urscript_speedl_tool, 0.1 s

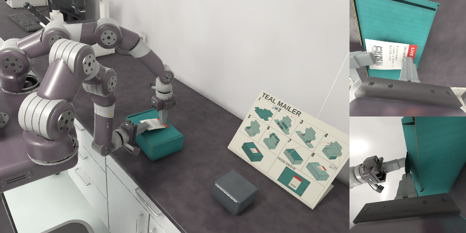R -52 737 971, 64 10 76, -8 99 -6, 0. L 23 733 1023, 4 100 -1, 82 -3 57, 0. Base. Camera 838, 6 57 82, 99 -10 0

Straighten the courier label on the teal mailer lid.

speedl(in_tool([0.000, 0.000, 0.000, 0.00, 0.00, 0.00]), a=5) # right
rq_move(255) # right
speedl(in_tool([0.003, -0.003, 0.059, 0.00, 0.00, 0.00]), a=5) # left
rq_move(255) # left
set_base([0.000, 0.000, 0.00])
